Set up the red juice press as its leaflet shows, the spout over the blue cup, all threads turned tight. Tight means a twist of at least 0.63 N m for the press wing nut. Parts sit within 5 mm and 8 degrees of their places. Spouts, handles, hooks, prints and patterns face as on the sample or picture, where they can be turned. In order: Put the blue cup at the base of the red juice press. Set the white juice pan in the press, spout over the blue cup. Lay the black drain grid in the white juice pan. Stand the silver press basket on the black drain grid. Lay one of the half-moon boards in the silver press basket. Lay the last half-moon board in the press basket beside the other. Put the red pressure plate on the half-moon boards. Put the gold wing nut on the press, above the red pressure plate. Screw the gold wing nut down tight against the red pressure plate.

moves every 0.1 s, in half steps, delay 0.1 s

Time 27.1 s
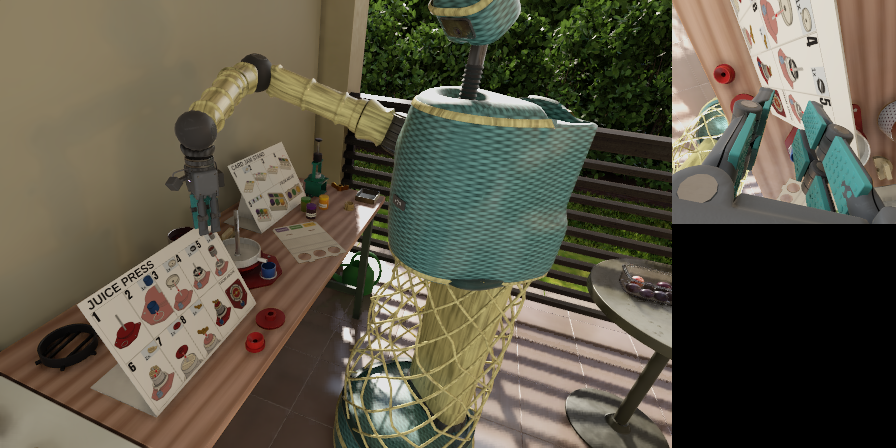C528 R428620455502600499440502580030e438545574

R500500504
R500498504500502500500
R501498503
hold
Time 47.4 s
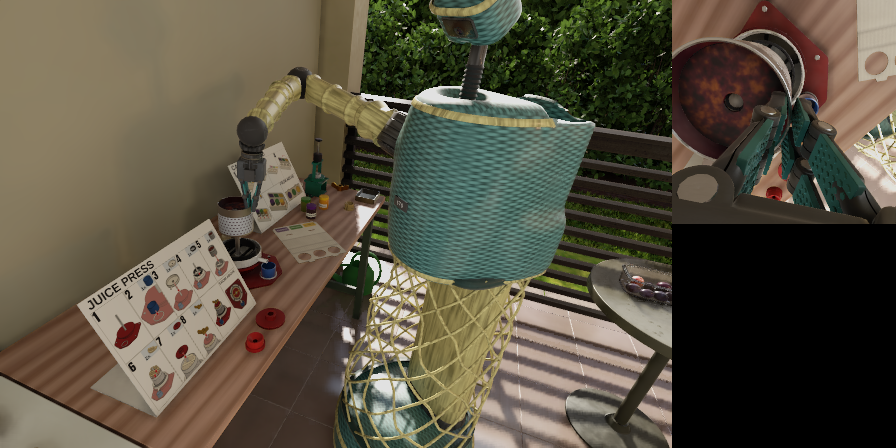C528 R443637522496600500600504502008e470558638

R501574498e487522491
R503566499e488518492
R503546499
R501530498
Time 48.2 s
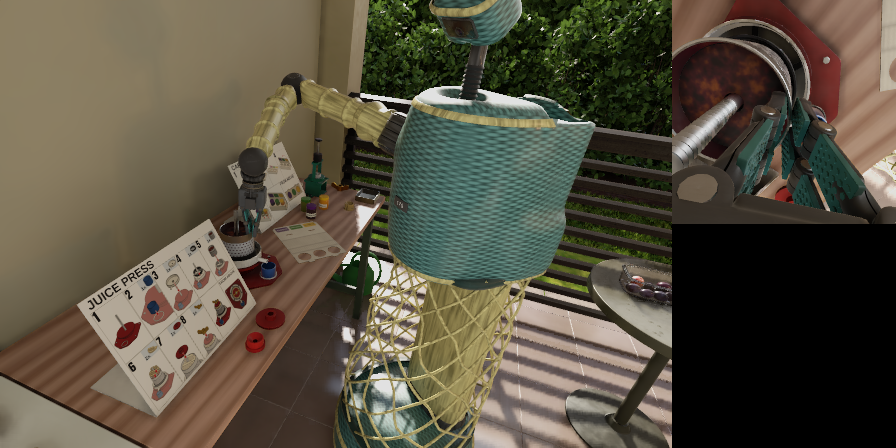C528 R443658522496600500600504502008e466564635

hold
hold
R500502500500500500514
hold
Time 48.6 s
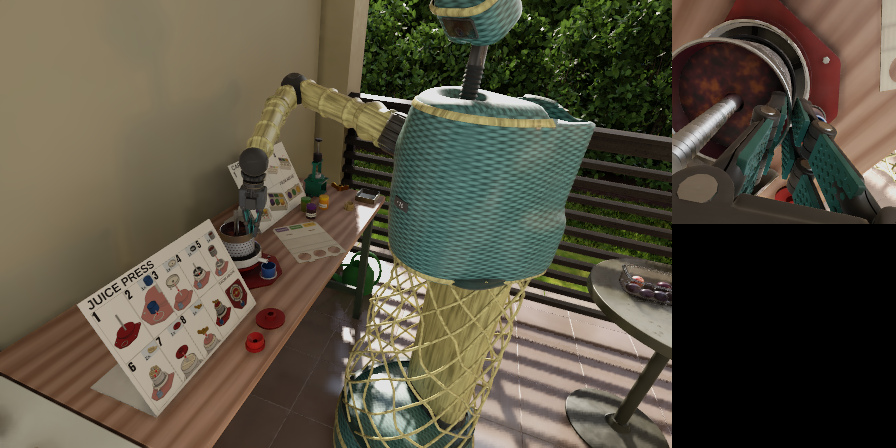C528 R443658522495600500600505502008e466564635

hold
hold
R501490498
R501474498
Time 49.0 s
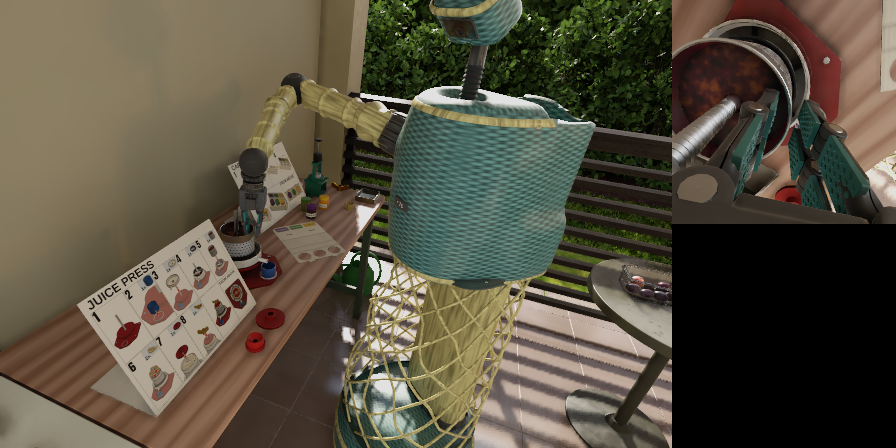C528 R443658522495600500600505502022e466564635

R501450498499500502540
R501424498500500500540
R503402499500500500540
R501388498500500500538
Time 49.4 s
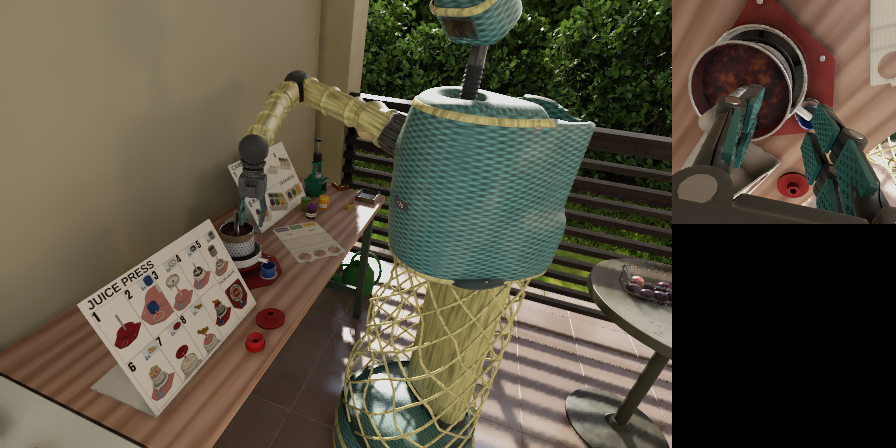C528 R443646522495600500600505502061e468561637

R499388497e515478510
R498398499e511478505
R500426500e506484499
R501460498
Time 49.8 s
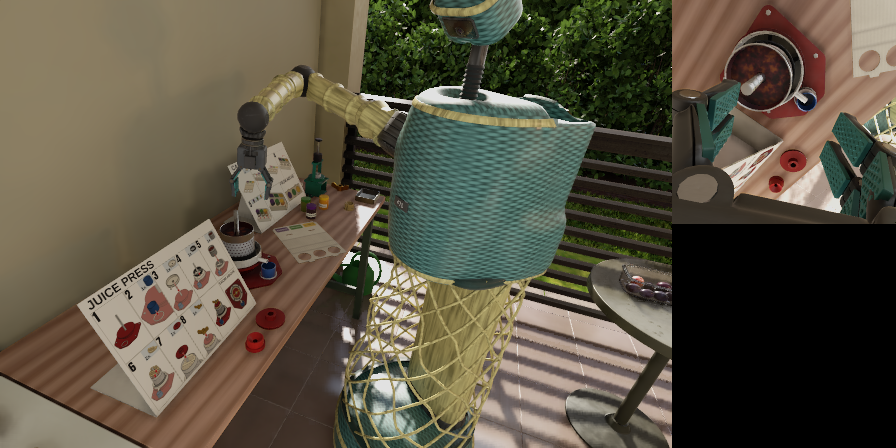C528 R443623522495600499600505501086e472557639

R501502498
R500540500
R500556500
R500550500
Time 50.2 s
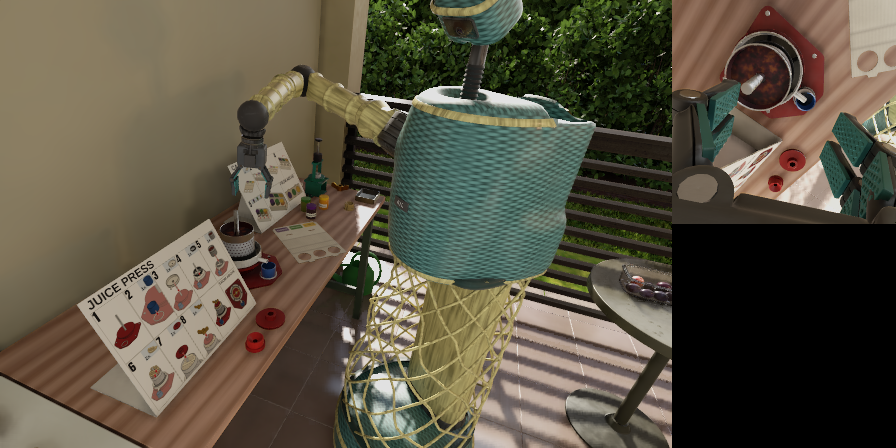C528 R443626522495600500600505501086e472556639

R501532498
R501512498
hold
hold
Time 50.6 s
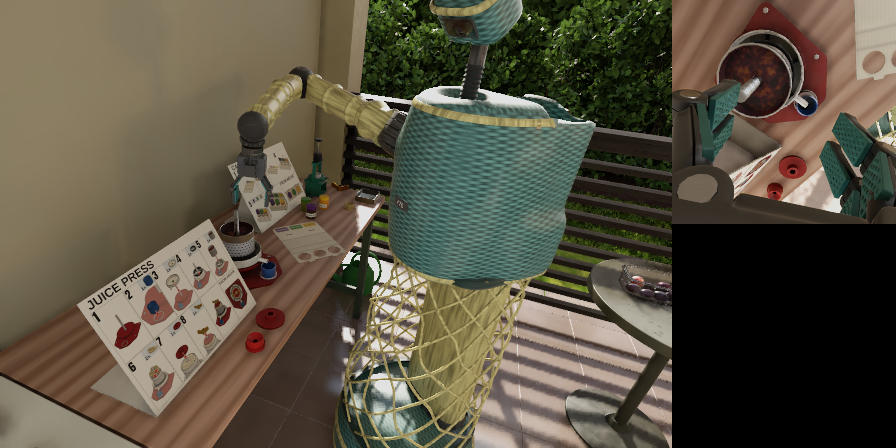C528 R443632522495600500600505501086e471558639

B500500498
B500500490
B500500479
B500500468
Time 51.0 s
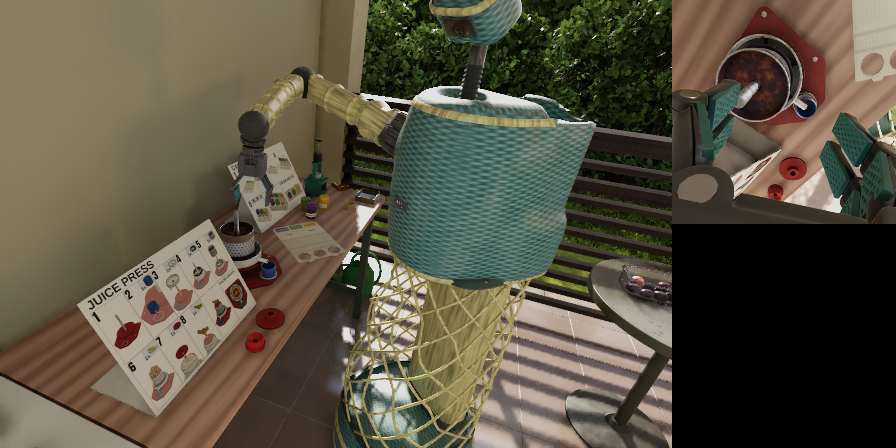C528 R443632525495600500600505499086e472558640

R503498502 B500500457
B500500447
R502500501 B500500439
B500500433
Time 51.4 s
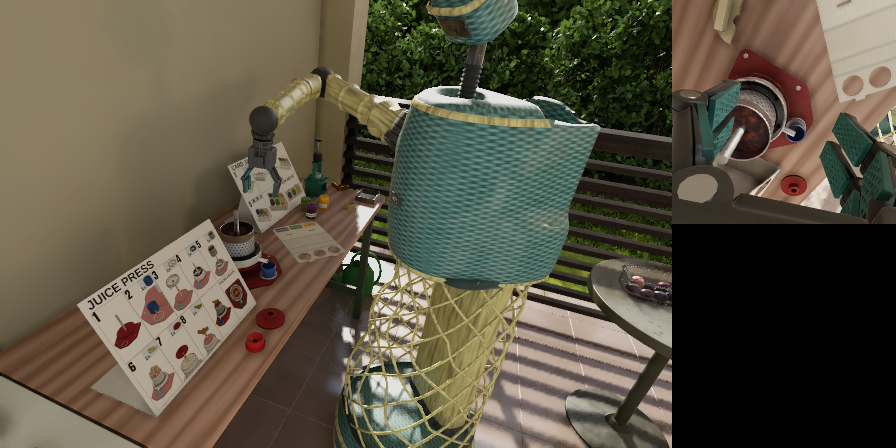C528 R448632547495600500599505486086e491558655

R502498501 B500500428
R502498501 B500500424
B500500421
B500500421
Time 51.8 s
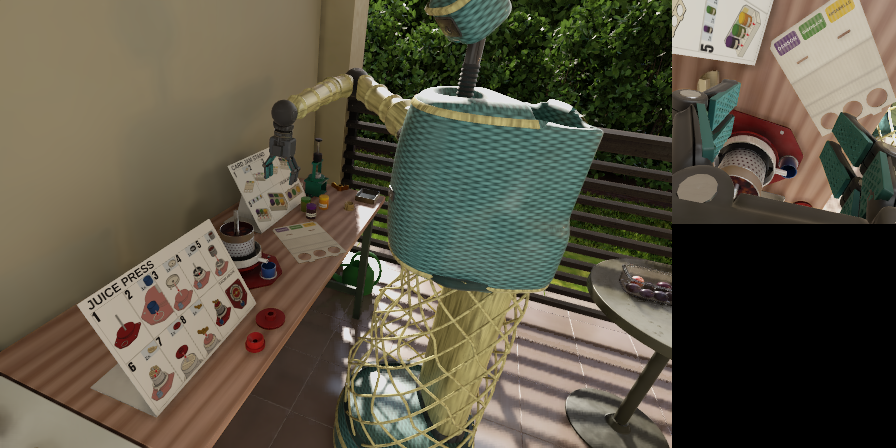C528 R462632579495600501593505464086e526558674

B500500422
B500500425
B500500430
B500500437
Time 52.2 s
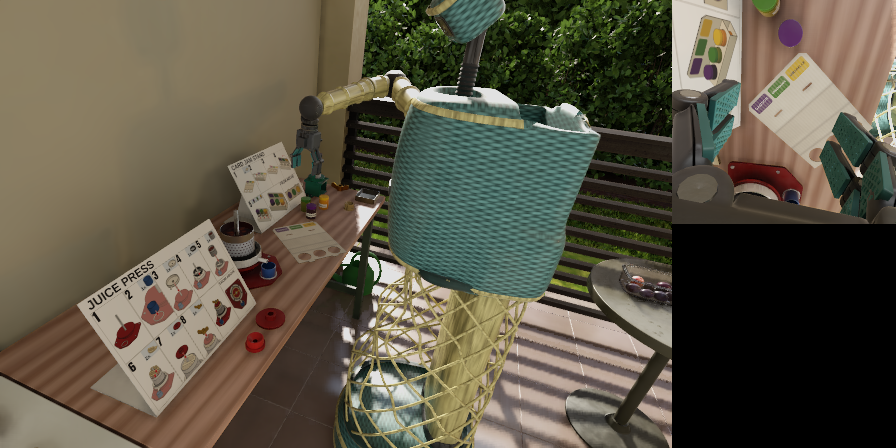C528 R483632608496600502583505444086e568558686

B500500444
B500500453
R497500496 B500500463
B500500473
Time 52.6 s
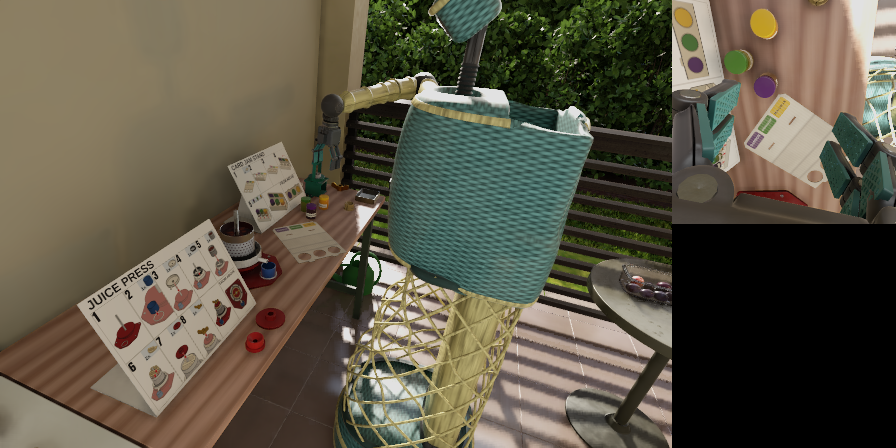C528 R501632625496600503573505432086e600558688

B500500484
R495498497
hold
hold
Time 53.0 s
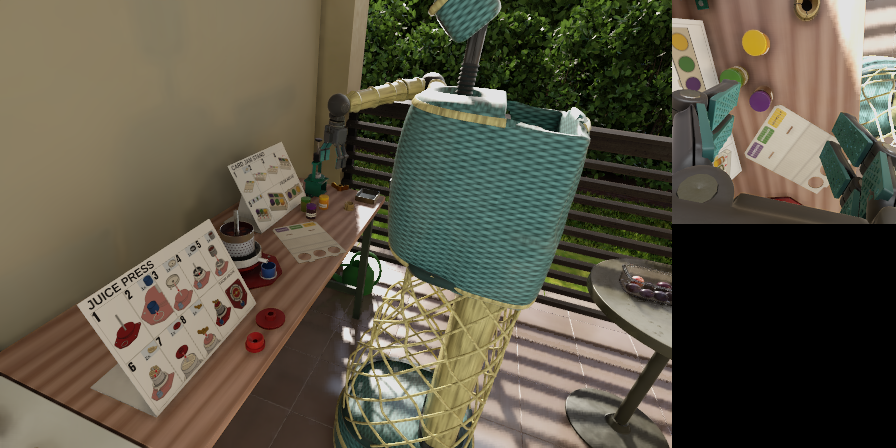C528 R506631628496600503570505429086e610558688

hold
R502500500
hold
hold
hold
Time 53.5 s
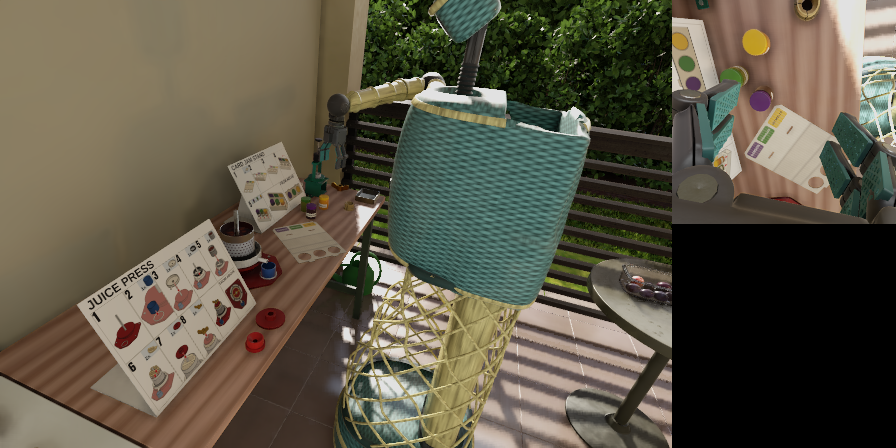C528 R506632628496600503570505429086e609558688

hold
R500482500500502500500
R499464504500504500500
R498438517500508500500
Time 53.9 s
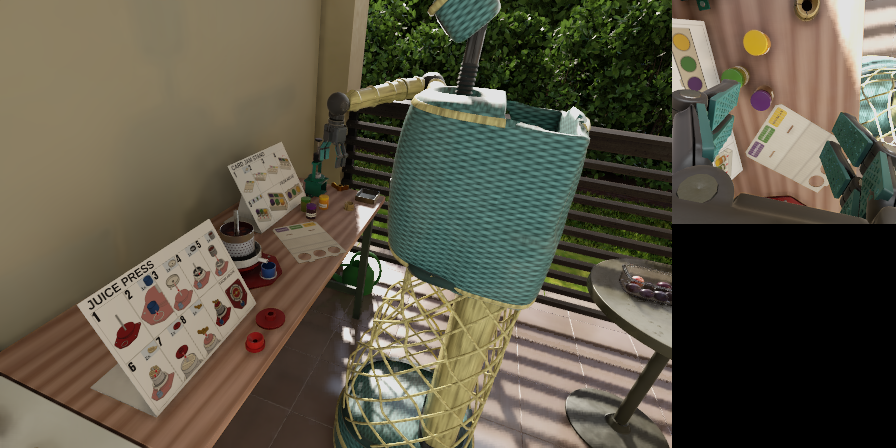C528 R506629628496600503569505428086e609558688

R498420535500510500500
R494418561500514498500
R488426585500518498500
R479442600500520498500
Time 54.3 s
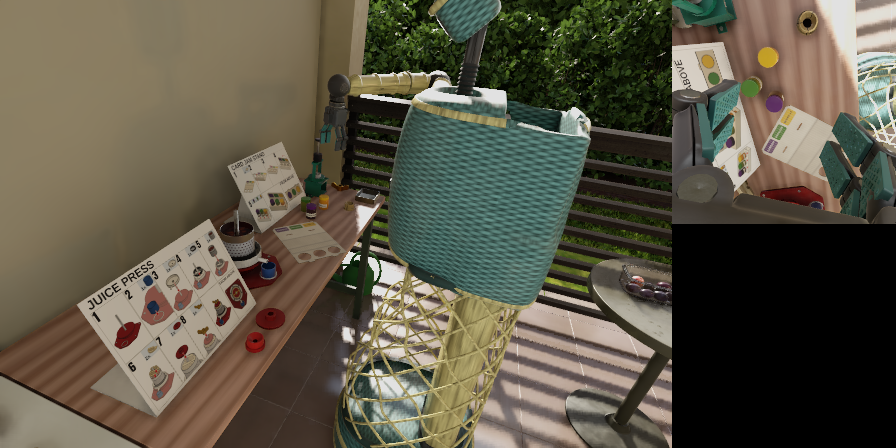C528 R505613638497600503563504422086e615556687

R471458608500520498500
R463476610500520498500
R455488610502522500500
R446502608502524500500
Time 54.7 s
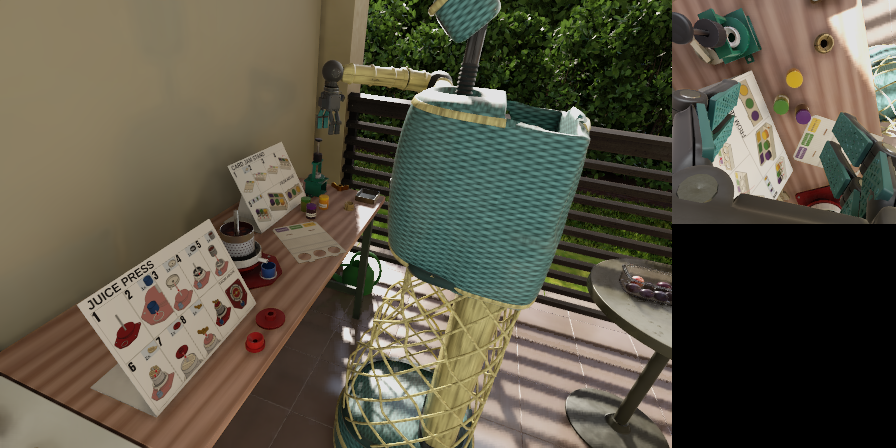C528 R498605662498600502550502414086e617556687

R441512605502524500500e457492502
R436528600502524500500e449492502
R432542593502524500500
R430556583502524500500
